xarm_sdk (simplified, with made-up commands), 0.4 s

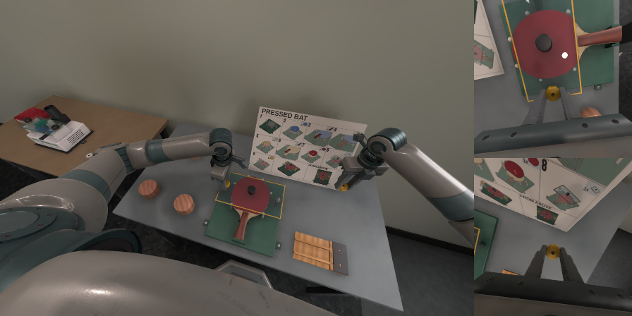R 577 -294 941, 1 -1 -100, 24 -97 1, 35. L 466 176 911, 0 0 -100, -100 2 0, 35. Base. Camera 127 21 1564, 59 18 -79, 29 -96 0
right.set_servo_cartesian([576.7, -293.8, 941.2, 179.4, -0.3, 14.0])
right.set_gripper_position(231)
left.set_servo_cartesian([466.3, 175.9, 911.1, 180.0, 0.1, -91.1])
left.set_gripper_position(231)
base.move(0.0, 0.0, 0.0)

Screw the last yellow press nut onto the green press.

right.set_servo_cartesian([523.1, -208.6, 939.1, 179.7, -0.1, 35.5])
right.set_gripper_position(164)
left.set_servo_cartesian([466.0, 175.8, 910.9, 179.9, 0.2, -91.1])
left.set_gripper_position(164)
base.move(0.1, 0.1, 0.0)
